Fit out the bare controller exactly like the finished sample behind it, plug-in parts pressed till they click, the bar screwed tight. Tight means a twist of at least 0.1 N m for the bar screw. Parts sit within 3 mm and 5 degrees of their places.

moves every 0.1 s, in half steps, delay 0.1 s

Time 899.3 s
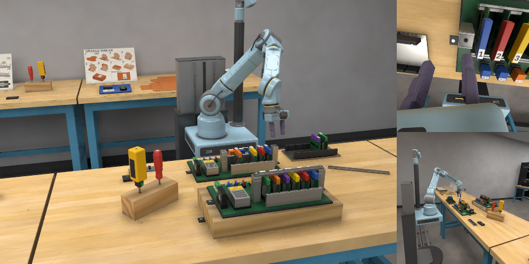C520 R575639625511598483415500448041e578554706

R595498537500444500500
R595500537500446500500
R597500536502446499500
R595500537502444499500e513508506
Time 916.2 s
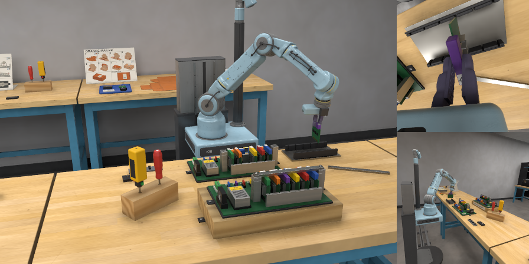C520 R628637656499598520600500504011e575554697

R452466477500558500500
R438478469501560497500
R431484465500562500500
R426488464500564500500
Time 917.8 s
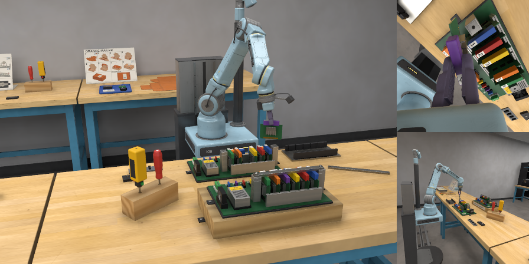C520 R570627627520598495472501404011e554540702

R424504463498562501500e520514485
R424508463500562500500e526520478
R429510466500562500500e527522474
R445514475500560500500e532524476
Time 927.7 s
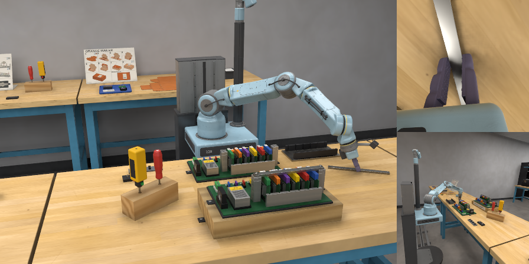C520 R658670607541591489472500404018e597598680

hold
hold
hold
R498478501
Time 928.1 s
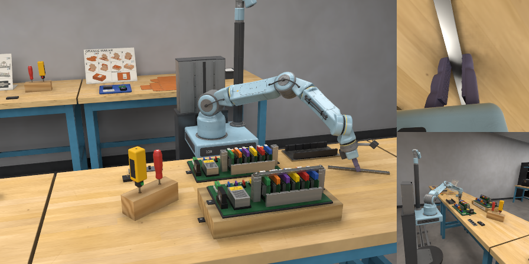C520 R658670607541591489472500404017e597598680

R492452501500498500500
R473430501500496500500
R452420502500494500500
R440414504500492500500
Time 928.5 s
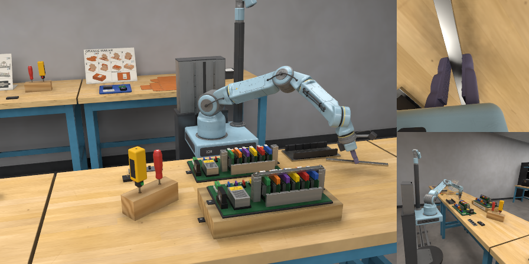C520 R654660608541591489474500403017e595592681

R436414503500492500500
R433420502502492499500e462432513
R429428504503490501500
R424446506501488502500
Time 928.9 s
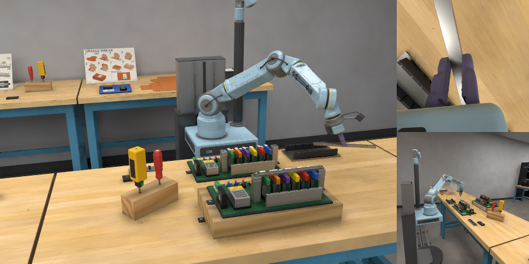C520 R640641608542590492481500402017e587575684

R412466503501488502500
R402480505500488500500
R396490505500486500500
R392494506501486502500
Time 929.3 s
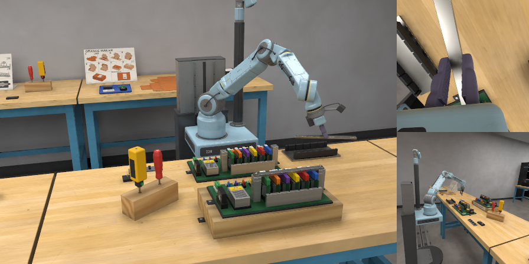C520 R620635609542590496490500400017e576562685

R392498506503486501500
R392500506502486499500
R390500507500486500500
R390502507501484502500
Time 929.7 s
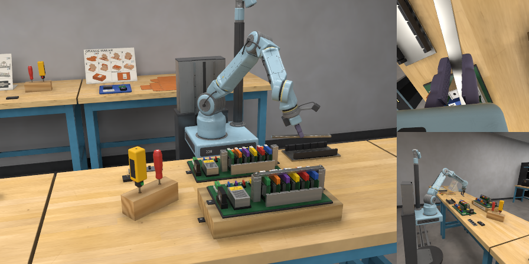C520 R596634611543590500501500400017e564553683

R392504506501484502500
R391506504501486502500e454486484
R392506506502486499500e456488484
R394510505502486499500
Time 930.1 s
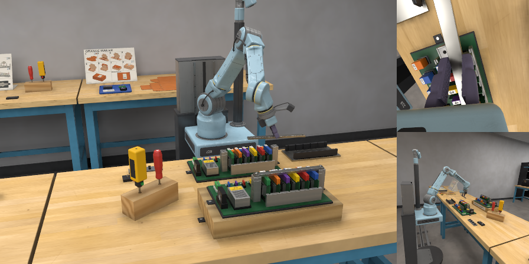C520 R573635612542591505512500401017e552548680

R396514505501486502500
R415518504501488502500
R438520505500492500500
R465526502500496500500
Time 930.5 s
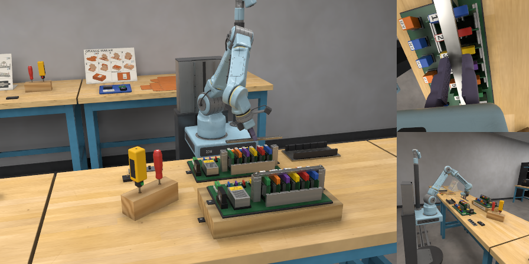C520 R554638613541591509521500402017e542546676

R485528501
R497518499
R500506500
hold
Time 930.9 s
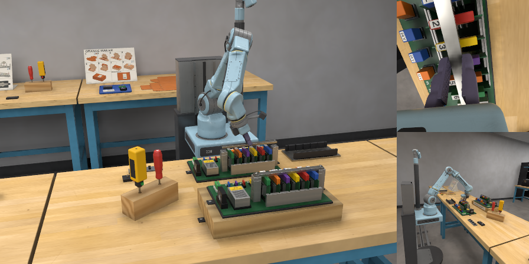C520 R549643613541591510523500403017e541548672

hold
R503508501
R503516503
R503516501
R500510500
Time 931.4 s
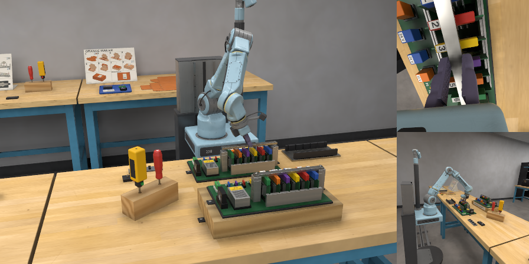C520 R549644613541591510523500403017e542549672

R500506500
R500506500
R500506500
R500506500
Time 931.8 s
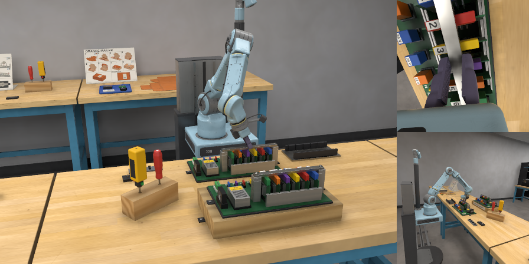C520 R550647613541591510523500403017e542549671

R500506500501498502500
R500506500
R502508499
R503508501
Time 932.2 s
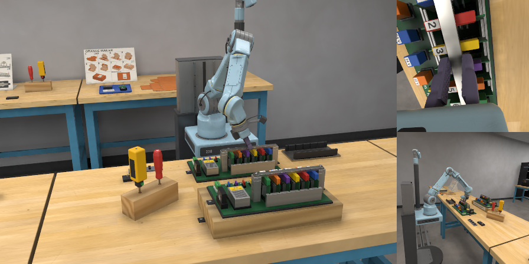C520 R550647613541591510523500403017e542550670

R500508500
R496508499
hold
R500508500
R500508500500500500500
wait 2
R500504500
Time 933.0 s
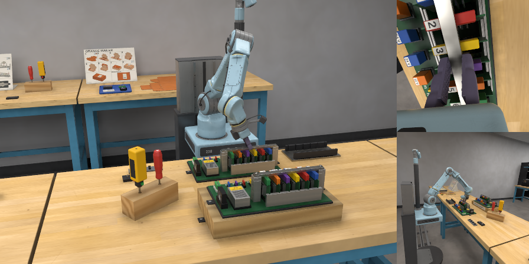C520 R550647613541591510523500403017e542550670

R500500500500500500513
hold
hold
hold
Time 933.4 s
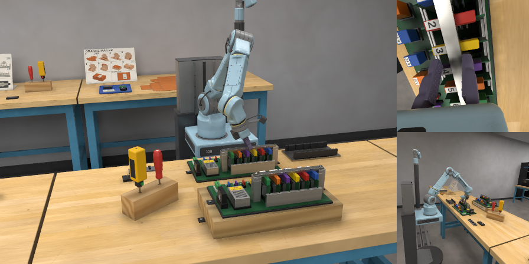C520 R550647613541591510523500403030e542550670

hold
R501496496
R499492492
R498486494
R492482496501498502500
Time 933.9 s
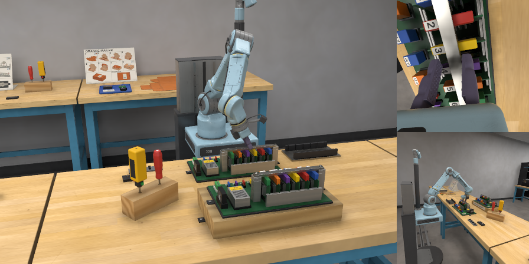C520 R550646612541591510523500403030e542550670

R467482497499492504500
R436488493498484507493
R410488491496476508500
R397488489495472510500
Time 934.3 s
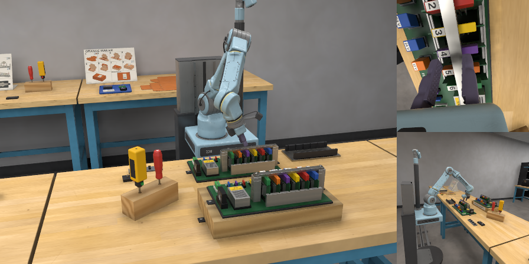C520 R542643611537592512529500404028e539549670

R390490488496470512500
R392494487496470512500e467510478
R391498485495470510500
R392498487493472511500
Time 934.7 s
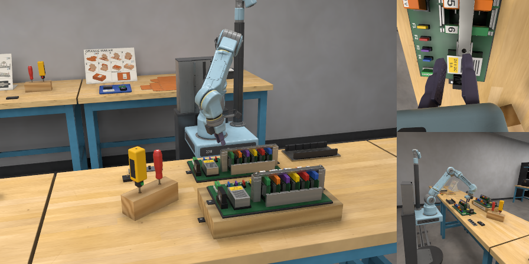C520 R519641609527595515550500413023e530549666

R387500486493470511500
R390500488493470511500
R389502486491470510500
R389502486491470510500
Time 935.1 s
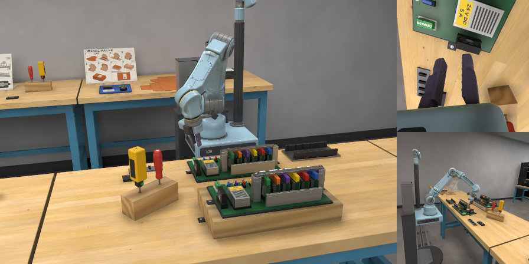C520 R495640606516597515568500427023e520552661

R391504485490472508500
R393508484490472508500
R394516486490472508500
R400526486489472506500
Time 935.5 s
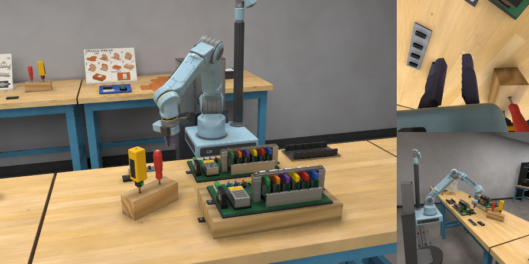C520 R470641602507599511583500444023e508555657

R406544486489474506500e448534474
R415558487491478505500
R428562489493482505500
R442554491492484503500
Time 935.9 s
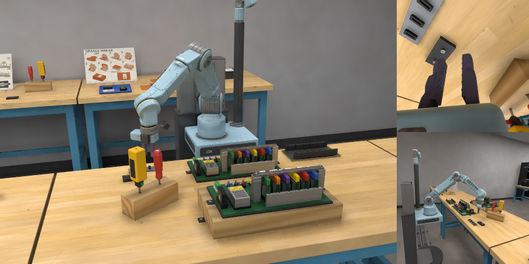C520 R450650599502600505592500461023e496562652

R458542494494488502500
R471528495496492501500
R486514496
R497504499498500501500
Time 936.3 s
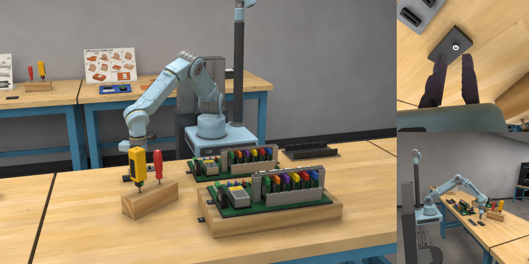C520 R439660598500600501596500470023e487568649

R502500499
hold
R500504500
R500520500
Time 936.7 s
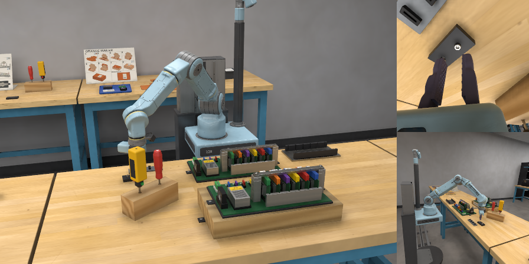C520 R439660597500600500596500471023e487568649

R502534499
R502538499
R500532500
R496520501
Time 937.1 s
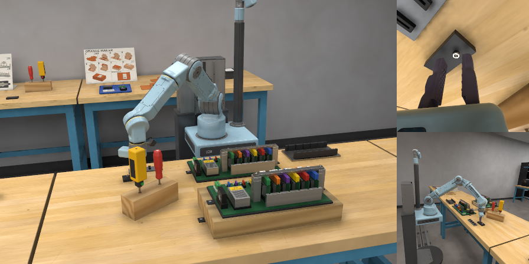C520 R439665597500600500596500471023e486571647

R494508502
R496502501
hold
R500500500500500500477
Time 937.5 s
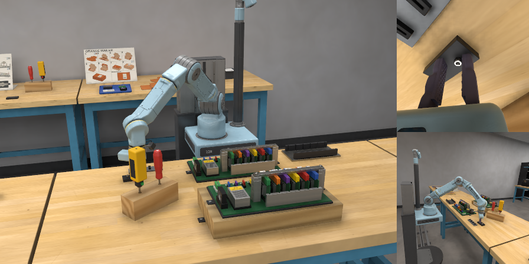C520 R438669598500600500596500470023e485573646

hold
hold
hold
hold
